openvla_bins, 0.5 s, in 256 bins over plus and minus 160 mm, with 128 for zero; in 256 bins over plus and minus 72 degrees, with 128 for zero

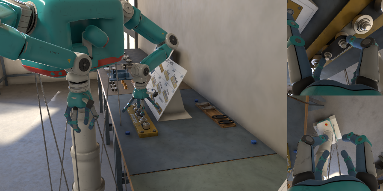R -207 101 891, 0 94 34, -98 -7 19, 44, tips 0 -29 123, 29 0 123, 0 29 123, -29 0 123. L -15 78 1369, 1 94 34, 23 33 -92, 68, tips 0 40 123, 94 0 111, 0 -42 121, -91 0 113. Base. Camera 597, -1 -94 -34

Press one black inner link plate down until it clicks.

128 128 128 128 128 128 90 128 128 128 128 128 128 128 128 128 128 128 128 128 132 130 128 128 128 107 128 123 128 126 128 130 128 134 127 128 128 127 128 128 128
